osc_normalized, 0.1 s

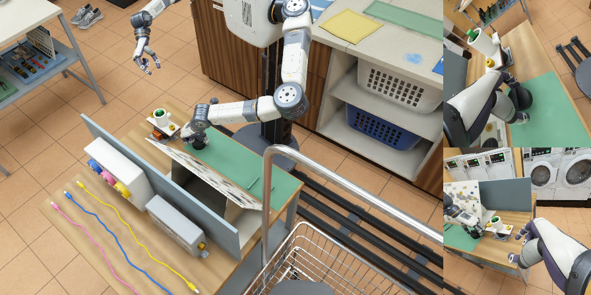R 461 -217 182, -10 70 -71, 99 14 0, 22, tips 15 21 124, 15 72 125, 7 44 74, -10 41 66, -22 39 60. L 510 121 25, -10 15 -98, -32 93 17, 68, tips 15 -4 125, 23 -87 125, 6 -87 125, -10 -40 66, -21 -39 60. Base. Camera 958 924 1146, -35 -50 -79, -75 66 -8

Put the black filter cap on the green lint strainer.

[0.000, 0.000, 0.000, 0.000, 0.000, 0.000, 0.55, 0.000, 0.000, 0.000, 0.000, 0.000, 0.000, 0.000, 0.000, 0.000, 0.000, 0.000, 0.000, 0.000, 0.000, 0.000, 0.000, 0.000, 0.000, 0.000, 0.000, 0.000, -0.26, 0.000, 0.000, 0.000, 0.000, 0.007, 0.000, 0.000, 0.007, 0.000, 0.000, 0.000, 0.000, 0.000, 0.000, 0.000, 0.000, 0.000, 0.000]
